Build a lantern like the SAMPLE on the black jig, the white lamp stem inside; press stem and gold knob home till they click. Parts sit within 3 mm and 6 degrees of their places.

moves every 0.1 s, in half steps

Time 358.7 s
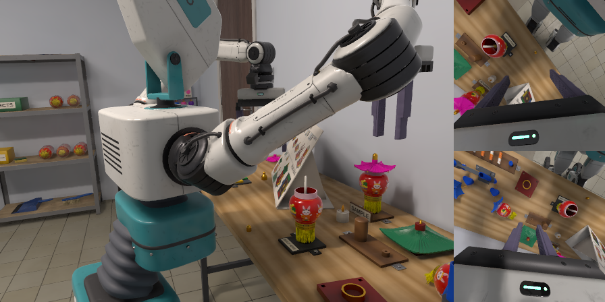C513 R580538425500600500447500585038e546500365 L520556488500600500403500522110e461483534

L499500502 B500500564
B500500569
R499500502 B500500573
B500500576
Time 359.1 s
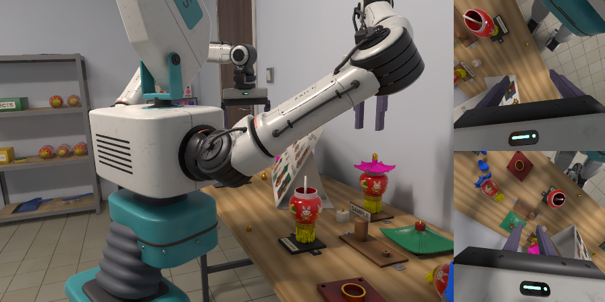C513 R581538453500600500430500572038e560500387 L509556502500600500400500502110e442483535

B500500578
B500500581
B500500582
B500500583
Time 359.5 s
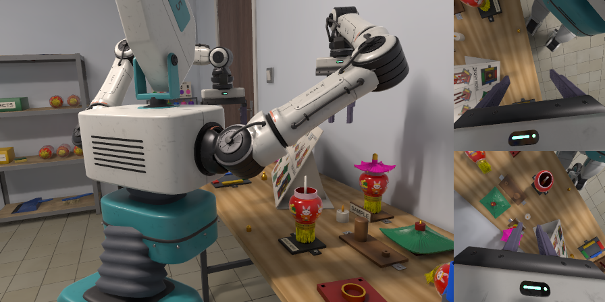C513 R574538486500600500415500552038e570500417 L492556516500600500403500477110e419483531

B500500583
B500500583
B500500582
B500500580
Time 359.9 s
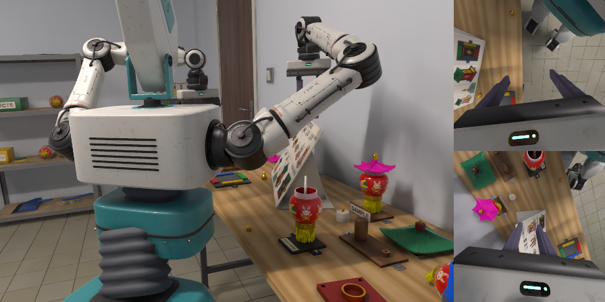C513 R558538516500600500404500529038e572500449 L471556525500600500412500453110e397483522

B500500577
B500500574
B500500571
B500500566
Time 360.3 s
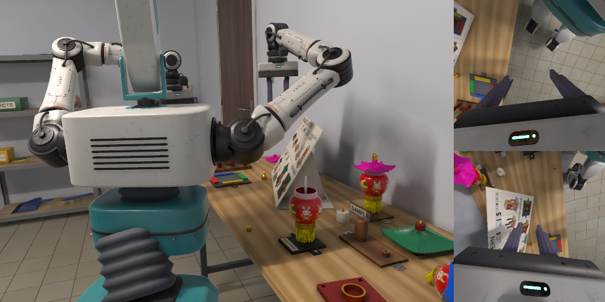C513 R538538540500600500400500507038e566500477 L452556529500600500424500434110e380483508

B500500561
B500500557
B500500551
B500500545
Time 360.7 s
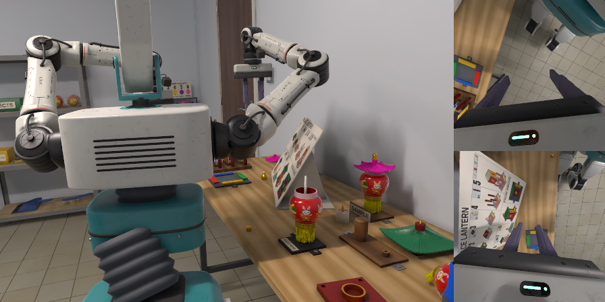C513 R519538555500600500401500489038e558500498 L436556528500600500437500422110e369483496

R503500500 B500500538
B500500532
L502500501 B500500525
B500500518
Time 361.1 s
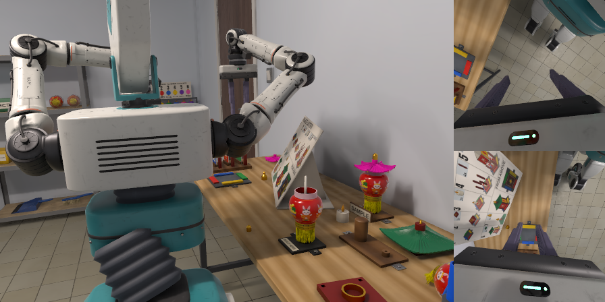C513 R508538561500600500402500479038e552500509 L427556527500600500445500416110e364483488

R501500498 L503500500 B500500510
B501500503
B505500500
B513500500
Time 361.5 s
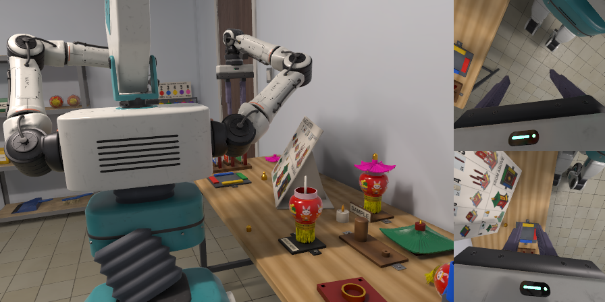C513 R506538563500600500403500477038e551500511 L426556527500600500447500415110e363483487

B522500500
B531500500
B539500500
B545500501
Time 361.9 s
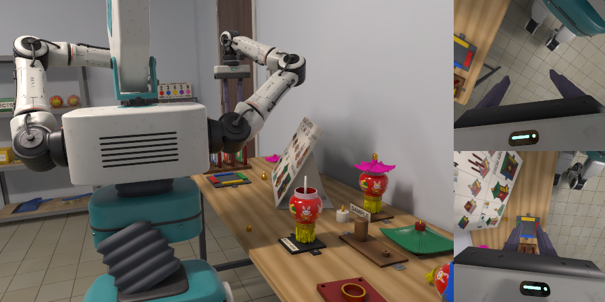C513 R503538575500600500403500477038e548500523 L423556539499600500447500415110e360483499

B551500501
B556500500
B561500500
B565500500
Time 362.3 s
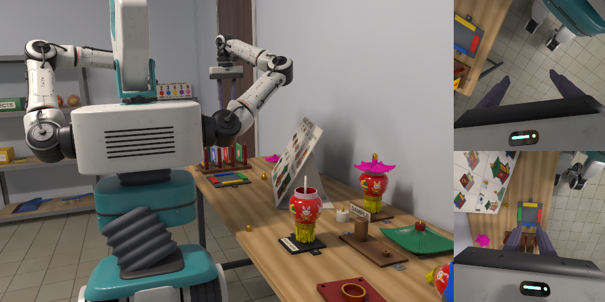C513 R497538599500600500403500477038e543500547 L418556563500600500447500415110e355483523

B568500500
B569500500
B570500501
B569500501
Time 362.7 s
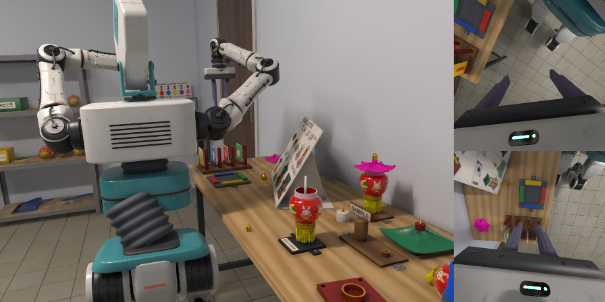C513 R490538629500600500403500477038e536500577 L411556593500600500447500415110e348483553

B568500500
B565500500
B562500500
B558500500
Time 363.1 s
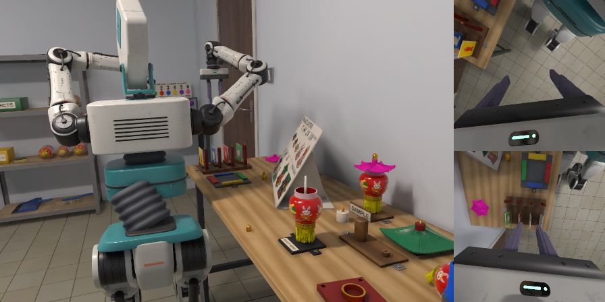C513 R484538657500600500403500477038e529500605 L404556621500600500447500415110e341483581

B552500500
B546500501
B539500501
B532500500
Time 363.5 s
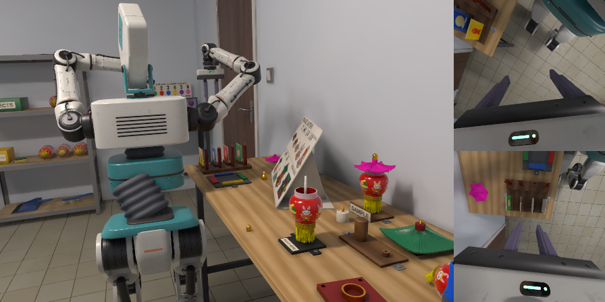C513 R479538676500600500403500477038e524500626 L400556640500600500447500415110e337483601

B524500500
R501498498 B516500500
B508500500
B502500494
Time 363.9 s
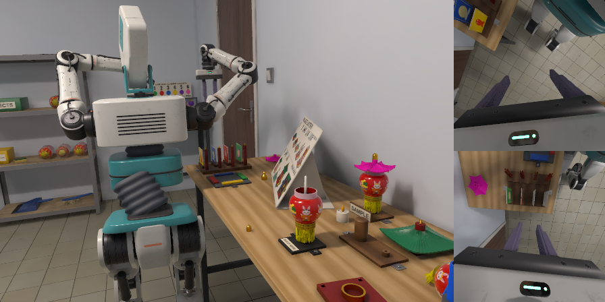C513 R477538685500600500403500477038e522500633 L397557649500600500447500415110e335483608

B500500480
B500500463
R503502500 B500500449
R504500498 L502500501 B500500439
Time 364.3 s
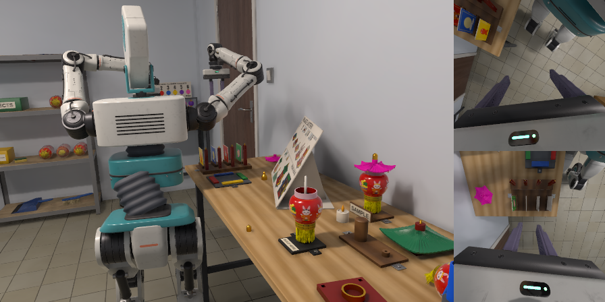C513 R489538678500600500401500487038e529500622 L406556650500600500439500421110e340483616

L503500500 B500500435
B500500437
B500500444
B501500455
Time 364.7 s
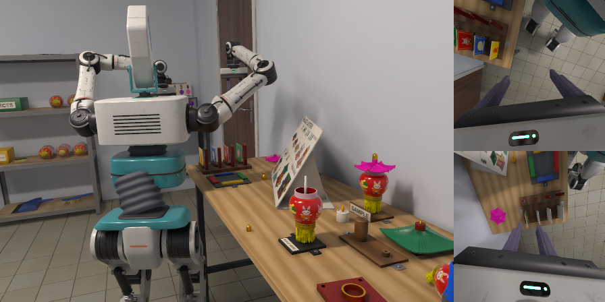C513 R510538662500600500400500506038e539501600 L423556651499600500425500434110e352483630

B501500470
R498500503 L497500500
hold
L497500500
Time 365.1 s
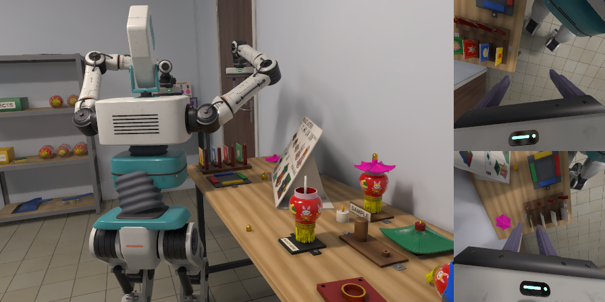C513 R515538658500600500401500511038e540500594 L428556650499600500422500438110e355483634

hold
hold
hold
hold
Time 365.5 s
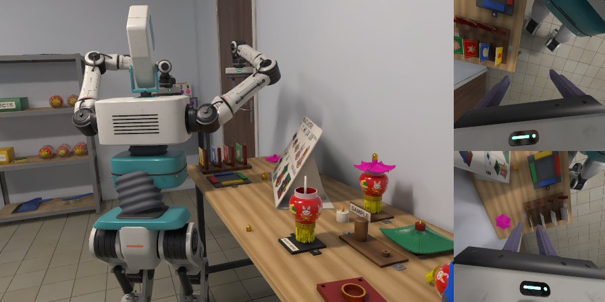C513 R515538658500600500401500511038e540500594 L428556651500600500422500438110e355483633

R508510503500504500500
R517522507500508500500
R533542517500512500500
R546558522500518500500
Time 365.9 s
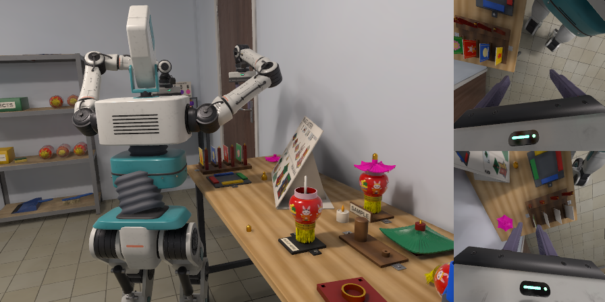C513 R520544660500600500402500518038e542503594 L427556650500600500422500438110e355483634

R555570526500524500500
R560576530500526500500
R562580531500526500500e513528502
R563580529501526498500e510526503
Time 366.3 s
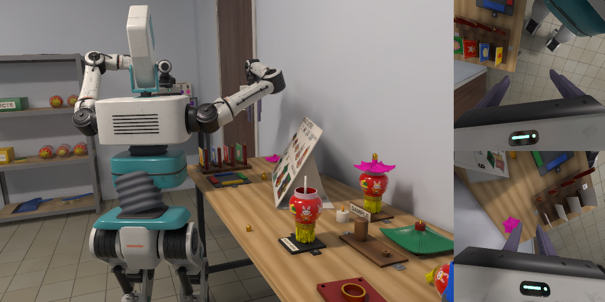C513 R533561667500600499407500537038e545510595 L428556651500600500422500438110e355483634

R561580528501526498500e508526506
R560580530503526500500
R560580530503526500500
R559582528500526500500
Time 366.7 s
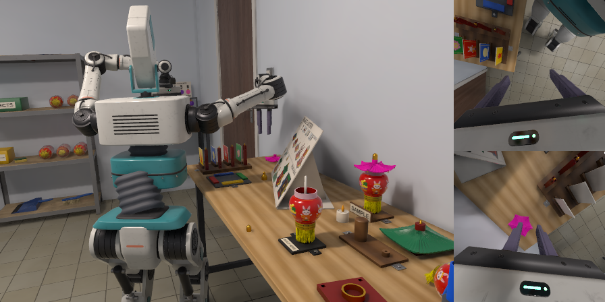C513 R546579673500600500416500555038e546516598 L428556650500600500422500438110e355483633

R556584529500524500500e502540524
R550582527501522498500
R540574520501518498500
R529560514503512500500
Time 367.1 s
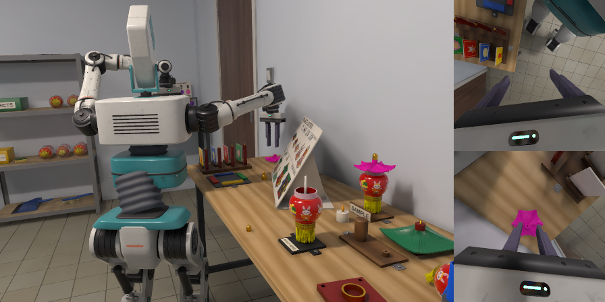C513 R556596678500600499426500567038e546524604 L428557651500600500422500438110e355483634

R516542509503506500500
R506526505
R500512503
hold
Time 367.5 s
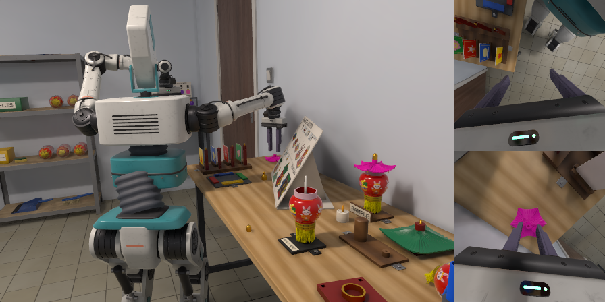C513 R557601679500600500427500568038e546526605 L428557651500600500422500438110e355483634

hold
hold
R502506501
R502514501
R503522500
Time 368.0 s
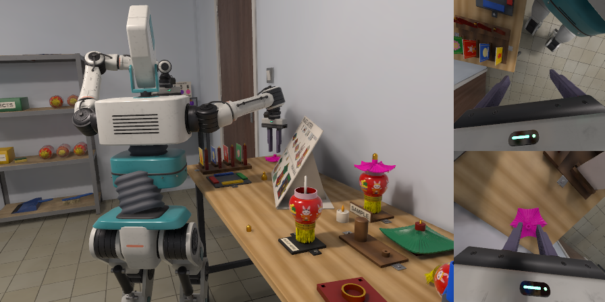C513 R557603679500600500427500568038e546527605 L428557650500600500422500438110e355483634

R503526500
R503522500
R502514501
R502506501
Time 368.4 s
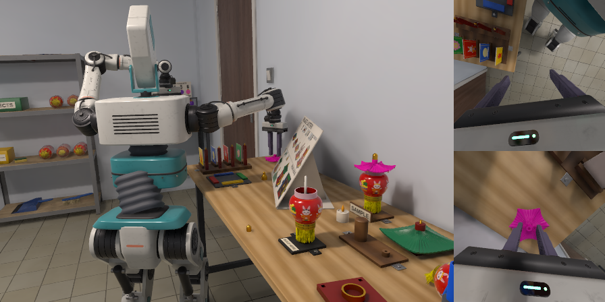C513 R558607679500600500427500568038e546529605 L428557651500600500422500438110e355483634

hold
hold
R500500500500500500472
hold
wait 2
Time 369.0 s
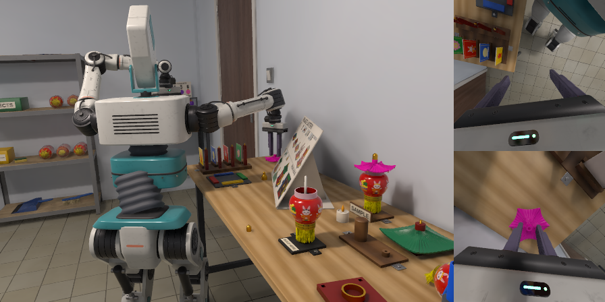C513 R558607679500600500427500568025e546529606 L428557650500600500422500438110e355483634

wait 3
R500500500500500500494
hold
hold
R500488500
R498472499
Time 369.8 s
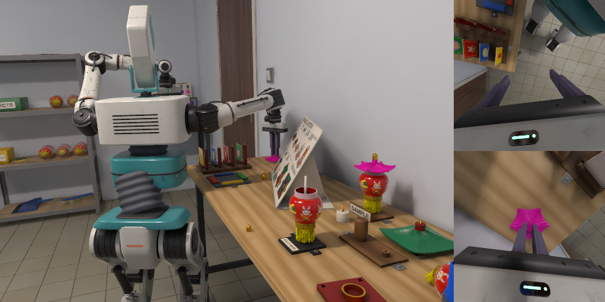C513 R558607679500600500427500568014e546529605 L428557651500600500422500438110e355483634

R495448496500504500500
R494426495500506500500
R489410492500508500500e496462492
R483402490498512499500
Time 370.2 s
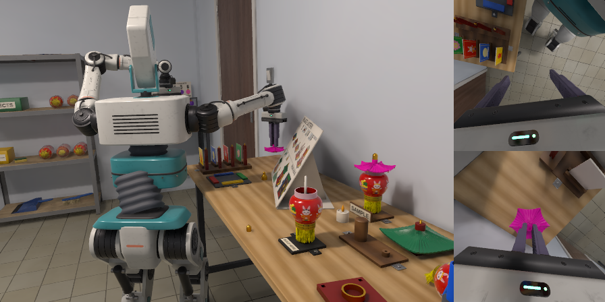C513 R557592678500600501430499571014e546523603 L428557651500600500422500438110e355483634

R481398489498514499500
R482398487499514502500
R482400487499514502500
R481400486498514499500
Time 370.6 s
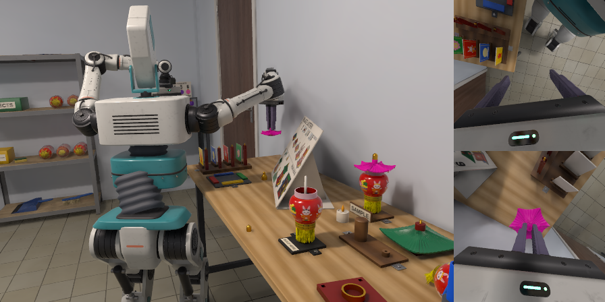C513 R553569675500600501438499578014e544515601 L428556650500600500422500438110e355483634

R480400487498514499500e479456502
R481400486500514500500e476454505
R481400486499514502500e473458510
R481404489499514502500e469458512
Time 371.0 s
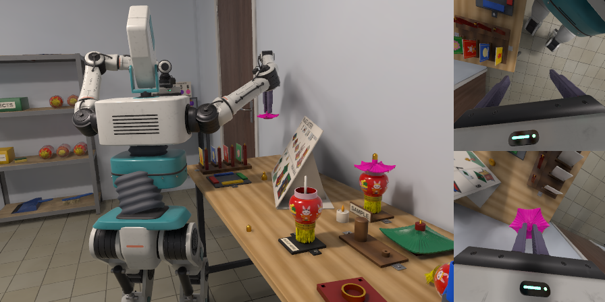C513 R549547672500600500446500584014e540506602 L428556650500600500422500438110e355483634

R483418490500512500500
R487436490498510499500
R492456494498508499500e472472507
R495474496e480476500
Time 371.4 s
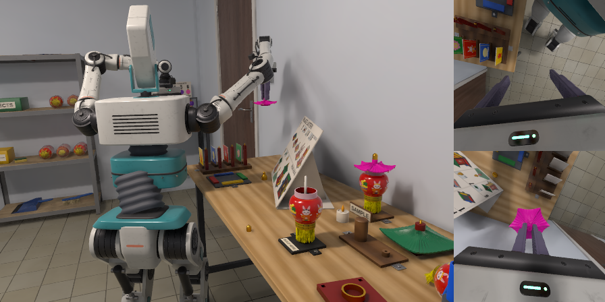C513 R546532670500600500453500588014e533498604 L428557650499600500422500438110e355483634

R498488499
hold
R500500500
hold
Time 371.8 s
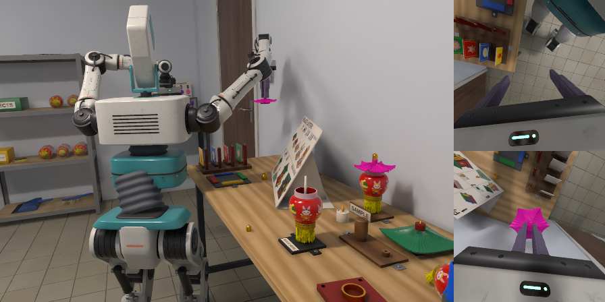C513 R545531670500600500454500589014e532497604 L428557651500600500422500438110e355483634

hold
hold
B500500499
B500500494
B500500486
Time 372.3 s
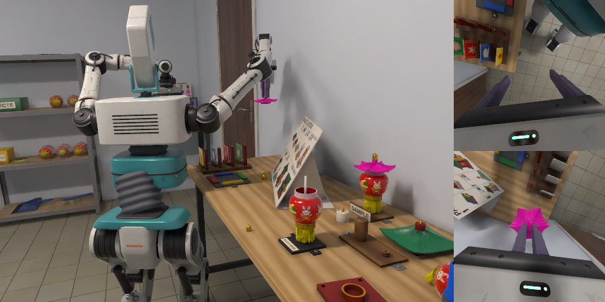C513 R546531668500600500455500589014e532497603 L429557650500600500421500439110e355483634

B500500478
B500500471
R501502498 B500500465
B500500458
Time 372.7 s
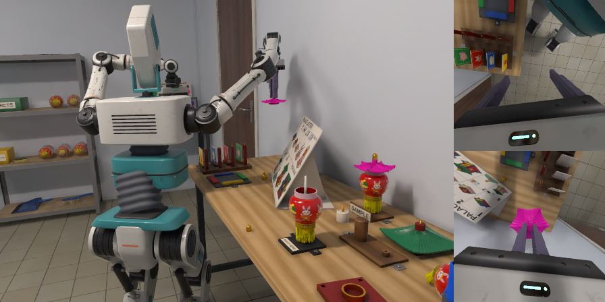C513 R556531656500600500463500593014e536497593 L437557649500600500416500447110e361483639

R501500498 L503500500 B500500452
R501498498500502500500 B500500446
B500500441
R501500498 B500500435
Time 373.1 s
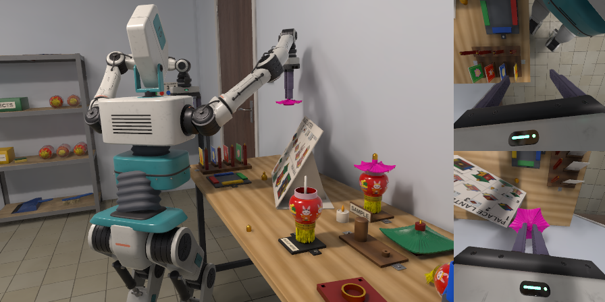C513 R568531634500600500478500598014e539497574 L449557645500600500409500459110e375483647

B500500431
B500500427
B500500424
B500500421
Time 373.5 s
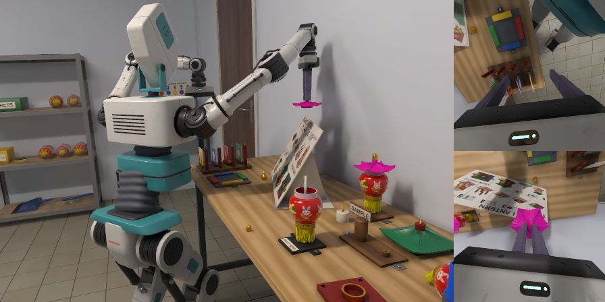C513 R581531594500600500503500600014e538497547 L469557635499600500401500484110e394483654

B500500419
B500500418
B500500417
B500500417
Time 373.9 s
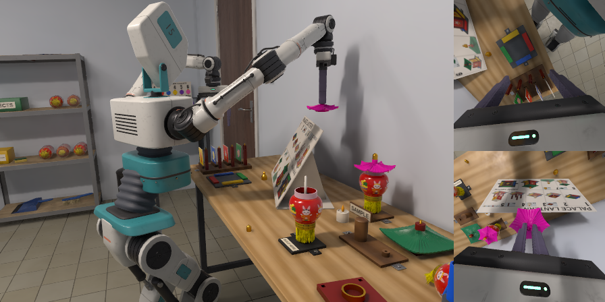C513 R584531552500600500528500596014e531497517 L485557619500600500400500509110e418483657

B500500418
B500500419
B500500420
B500500422
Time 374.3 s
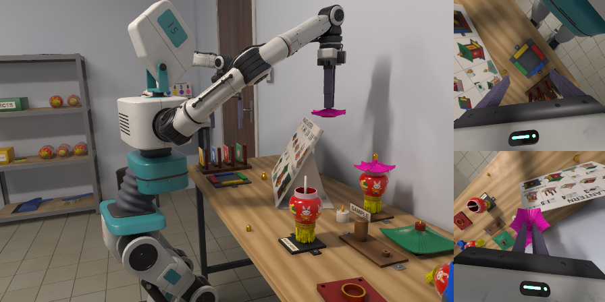C513 R576531512500600500551500586014e516497491 L497557601500600501406499533110e441483654

B500500426
B500500430
B500500434
B500500438
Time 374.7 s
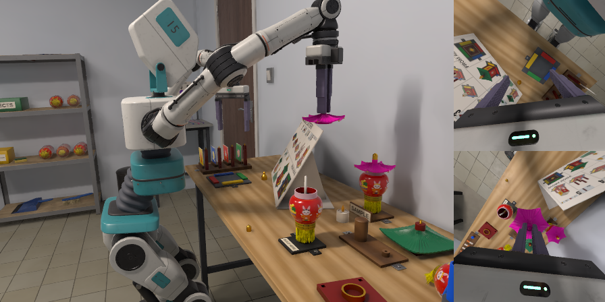C513 R562531480500600500568500573014e498497471 L503557584500600501415500552110e460483647

B500500444
B500500450
B500500456
R500500503 B500500462
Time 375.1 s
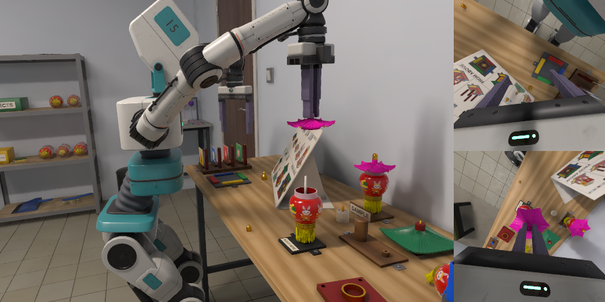C513 R549531461500600500577500564014e482497460 L505557572500600501422500563110e473483639

B500500469
B500500476
R502500501 B500500483
R502500501 L500500503 B500500490
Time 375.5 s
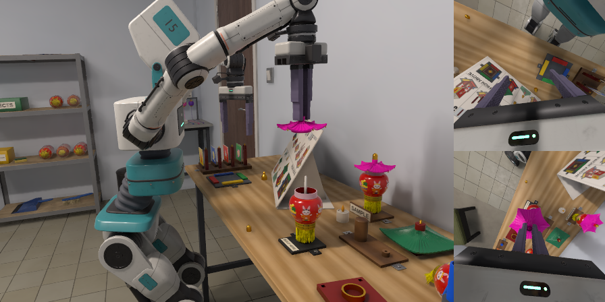C513 R541531451500600500582500557014e474497455 L506557565500600501428500569110e479483635

hold
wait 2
R500500500
hold
hold
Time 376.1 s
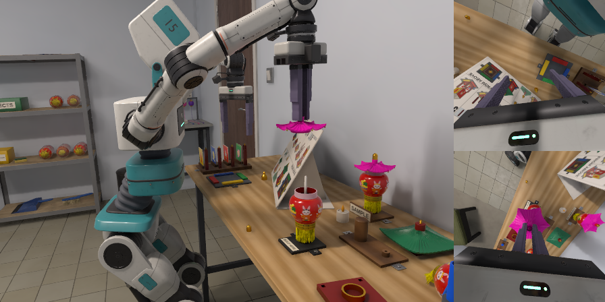C513 R541531451500600500582500557014e474497455 L506557565500600500428500569110e479483635

R502510501
R504522505
R508542509500498500500
R513560512500496500500
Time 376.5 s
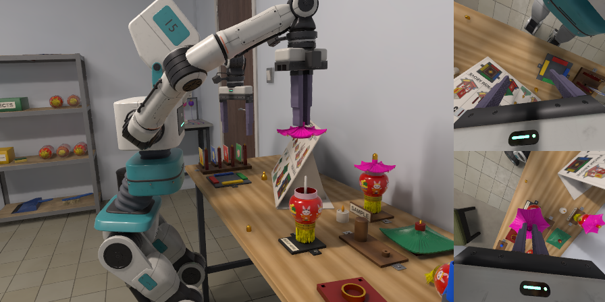C513 R542536452500600499582500558014e473499453 L506556565500600500428500569110e479483635

R515574513
R514578515501496498500
R509570512
R505556506502498501500
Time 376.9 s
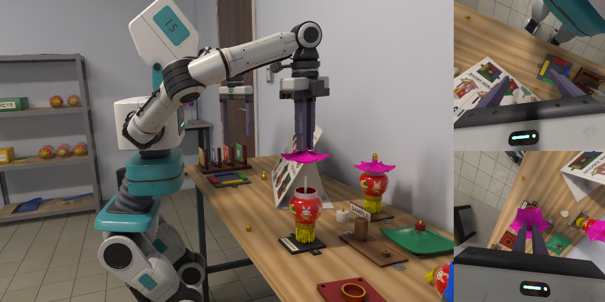C513 R544552455500600499580500560014e472505448 L506557565500600500428500569110e479483635

R503538502
R502522501500500500500
R502510501
R500502500
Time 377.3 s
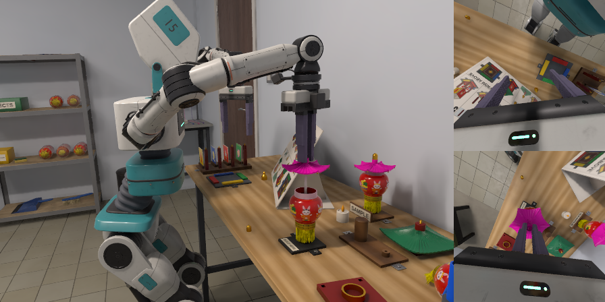C513 R545558455500600500580500560014e472508446 L506556565500600500428500569110e479483635

hold
hold
R500510500e496498499
R500524500e495502496
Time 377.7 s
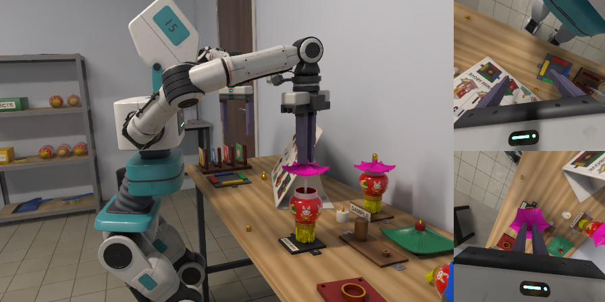C513 R545558455500600500580500560014e472507446 L506557565500600500428500569110e479483635

R500532500
R500538500
R501540498
R501538498
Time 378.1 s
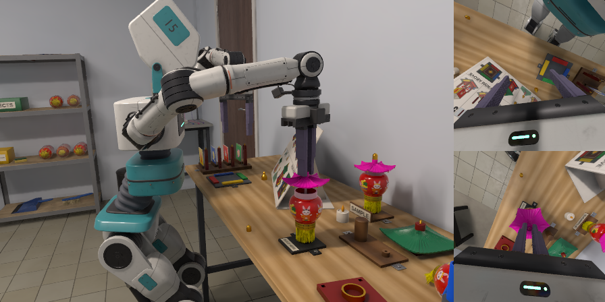C513 R545567455500600500580501560014e472510444 L506557565500600500428500569110e479483635

R500532500
R500524500
R500512500
hold
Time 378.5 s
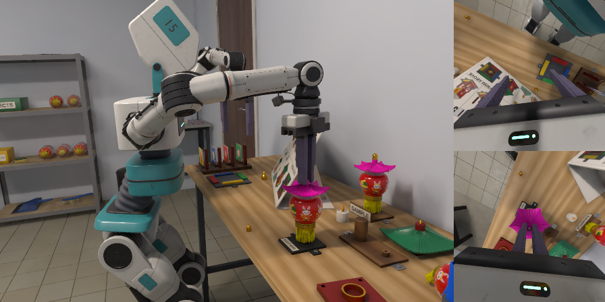C513 R545572455500600500580500560014e471512443 L506557565500600500428500569110e479483635

hold
R500500500500500500524
hold
hold
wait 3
